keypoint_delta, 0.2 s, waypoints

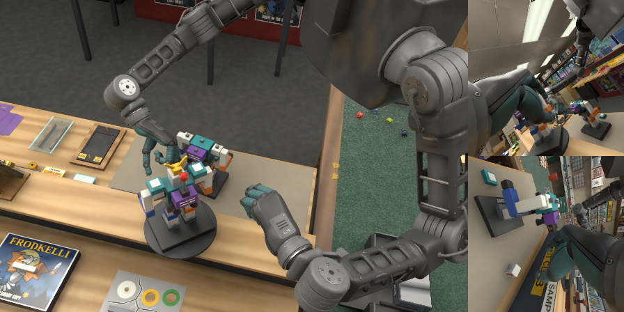R -143 841 677, -3 78 -63, 99 -4 -9, 31, tips 15 15 124, 15 79 125, 6 44 74, -10 40 66. L 77 686 477, -41 64 65, 34 77 -54, 21, tips 14 -21 125, 16 -72 126, 6 -43 75, -10 -40 66. Base. Camera 979, 4 75 66, 100 -6 0

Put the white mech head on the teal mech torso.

R494554498491486485500490486t500500500i500501500m500500500r500500500 L500500500501503497498497502t500501500i500501500m500500500r500500500 B500500500
